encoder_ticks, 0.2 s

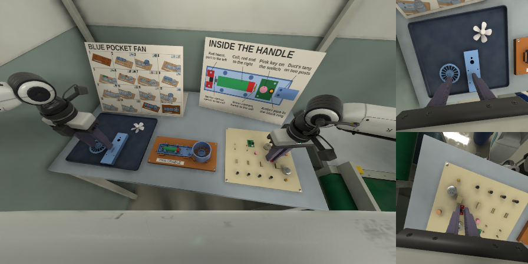R joints 88 68 -107 123 -101 75 53, 360 -292 12, 0 0 -100, -7 100 0, 14. L joints 101 74 -114 110 88 -76 26, 399 383 45, 0 0 -100, -15 -99 0, 62. Torso joints 345. Base. Head 0 55. Camera 142 0 497, 57 0 -82, 0 -100 0
3046,2821,836,3444,899,2899,2645,14,3199,2894,748,3299,3054,1179,2349,62,345,0,0,2048,2048,2674

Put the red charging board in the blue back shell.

3048,2821,837,3445,900,2902,2647,9,3199,2894,749,3300,3054,1179,2349,62,345,0,0,2048,2048,2673
